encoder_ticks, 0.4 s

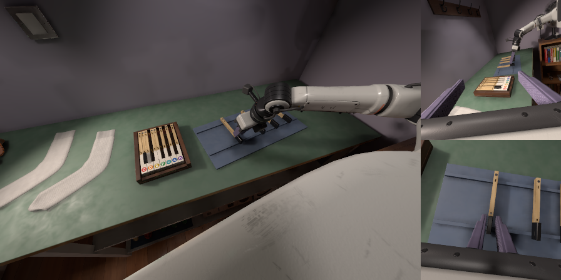R joints 74 78 -87 126 -120 66 54, 451 -333 61, 42 -1 -91, 0 -100 0, 21. L joints 4 51 26 92 -50 92 -72, 420 336 261, 30 -95 -12, -95 -28 -13, 128. Torso joints 339. Base. Head -27 50. Camera 139 -35 503, 57 -29 -77, -45 -89 0
2894,2937,1057,3481,678,2802,2667,21,2097,2628,2348,3091,1482,3097,1225,128,339,0,0,2048,1741,2617

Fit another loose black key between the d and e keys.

2876,2933,1048,3475,656,2785,2676,21,2098,2628,2348,3091,1482,3097,1225,128,339,0,0,2048,1742,2617
